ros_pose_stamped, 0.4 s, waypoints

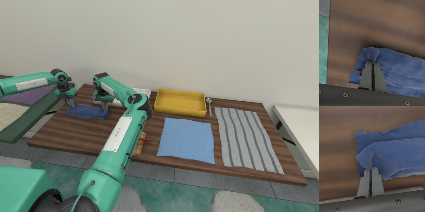R 734 -51 29, -1 7 -100, 0 100 7, 3. L 741 168 28, 0 -8 -100, -1 -100 8, 3. Base. Camera -41 -431 698, 78 4 -62, 8 -100 4
right_pose: {position: {x: 0.7340, y: -0.0513, z: 0.0286}, orientation: {x: -0.001, y: -0.999, z: -0.034, w: 0.003}}
right_gripper: {position: 0.0026}
left_pose: {position: {x: 0.7406, y: 0.1675, z: 0.0281}, orientation: {x: 0.999, y: -0.006, z: -0.002, w: 0.038}}
left_gripper: {position: 0.0027}
base: {forward: 0.0000, left: 0.0000, turn_left: 0.000}

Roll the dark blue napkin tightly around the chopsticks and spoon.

right_pose: {position: {x: 0.7597, y: -0.0506, z: 0.0232}, orientation: {x: -0.002, y: -0.998, z: -0.033, w: 0.045}}
right_gripper: {position: 0.0047}
left_pose: {position: {x: 0.7644, y: 0.1672, z: 0.0233}, orientation: {x: 0.998, y: 0.000, z: -0.046, w: 0.037}}
left_gripper: {position: 0.0030}
